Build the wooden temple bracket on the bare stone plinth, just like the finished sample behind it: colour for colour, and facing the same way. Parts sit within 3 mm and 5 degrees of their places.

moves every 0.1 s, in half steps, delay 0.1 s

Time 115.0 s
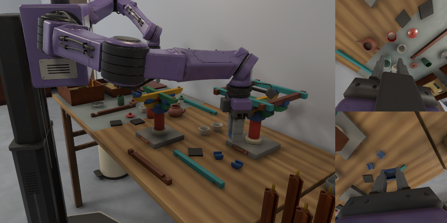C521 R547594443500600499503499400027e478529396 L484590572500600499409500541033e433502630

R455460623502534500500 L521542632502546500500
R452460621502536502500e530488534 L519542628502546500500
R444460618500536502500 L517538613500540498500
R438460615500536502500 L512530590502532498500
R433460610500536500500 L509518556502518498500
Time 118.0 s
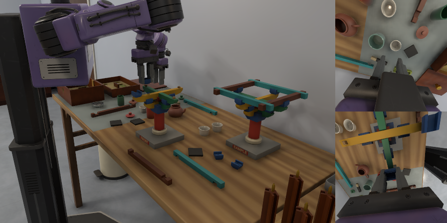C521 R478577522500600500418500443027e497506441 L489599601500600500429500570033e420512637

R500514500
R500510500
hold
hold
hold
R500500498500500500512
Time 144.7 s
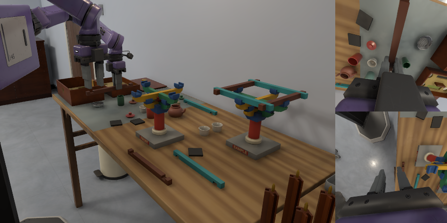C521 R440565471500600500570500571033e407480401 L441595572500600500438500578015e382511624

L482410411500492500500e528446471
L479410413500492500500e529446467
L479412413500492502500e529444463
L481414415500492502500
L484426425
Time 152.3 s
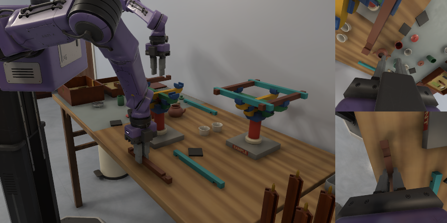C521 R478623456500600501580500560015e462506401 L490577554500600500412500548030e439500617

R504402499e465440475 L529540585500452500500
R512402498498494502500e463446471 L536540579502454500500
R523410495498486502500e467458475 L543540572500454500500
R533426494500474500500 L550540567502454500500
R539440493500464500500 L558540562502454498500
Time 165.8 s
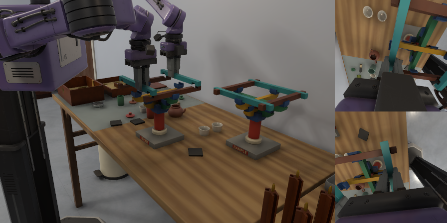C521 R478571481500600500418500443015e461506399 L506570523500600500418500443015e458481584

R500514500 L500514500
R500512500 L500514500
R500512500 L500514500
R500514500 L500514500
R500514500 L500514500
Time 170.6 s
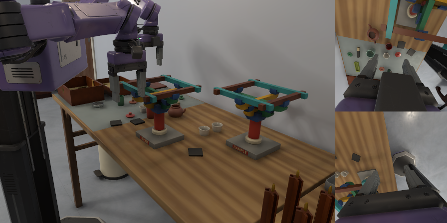C521 R472566441500600500418500443070e430512369 L483565548500600500418500443070e433483611

done
